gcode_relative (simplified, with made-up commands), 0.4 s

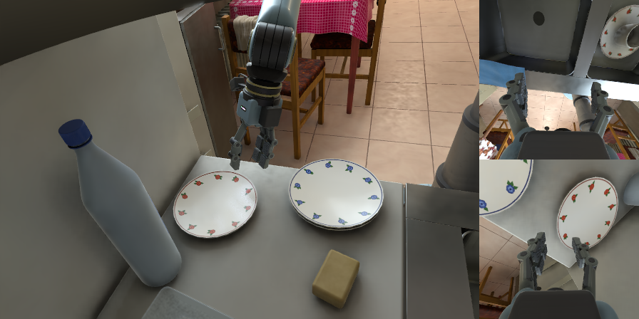R 339 -556 52, 26 -25 -93, 66 -67 36, 48. L 501 241 142, 0 0 -100, 0 -100 0, 104. Camera 779 -389 485, -69 -29 -67, -25 96 -15

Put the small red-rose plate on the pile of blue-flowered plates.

T1 G91 G1 X29.8 Y-3.8 Z-13.8 A0.0 B0.1 C-0.5 S48.2
